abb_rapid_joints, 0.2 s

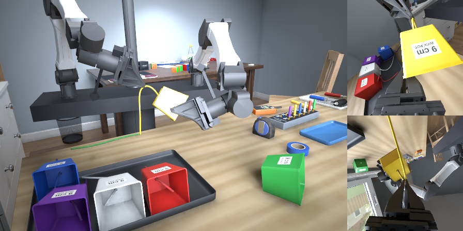R joints 18 19 107 14 29 -22, 415 -34 209, 3 93 -37, -91 17 36, 2. L joints 10 60 69 47 20 72, 494 49 141, -13 -93 -33, -90 26 -36, 1. Camera 1145 -143 364, -90 26 -34, 29 96 -3
T_ROB_R: MoveAbsJ [18.3,19.0,106.7,13.7,29.3,-22.3], vmax, fine, tool0;
T_ROB_R: g_MoveTo 2.3;
T_ROB_L: MoveAbsJ [9.7,60.1,69.1,46.7,19.6,72.2], vmax, fine, tool0;
T_ROB_L: g_MoveTo 1.1;

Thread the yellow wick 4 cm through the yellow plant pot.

T_ROB_R: MoveAbsJ [18.4,18.9,106.7,13.0,29.3,-22.1], vmax, fine, tool0;
T_ROB_R: g_MoveTo 0.0;
T_ROB_L: g_MoveTo 0.0;
